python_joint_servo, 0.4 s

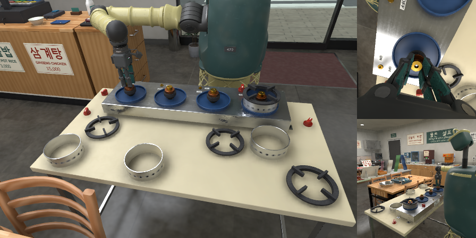R joints 140 87 47 129 -83 -95 -50, 505 -449 148, 0 0 -100, 100 4 0, 23. Torso joints 525. Base. Camera 1365 29 665, -75 -22 -62, -23 97 -6
arm.servo_j([2.446, 1.516, 0.829, 2.258, -1.454, -1.651, -0.877])
arm.gripper.move(0.023)
torso.move(0.525)
base.move(0.000, 0.000, 0.000)

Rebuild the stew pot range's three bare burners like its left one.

arm.servo_j([2.417, 1.514, 0.857, 2.257, -1.454, -1.654, -0.037])
arm.gripper.move(0.000)
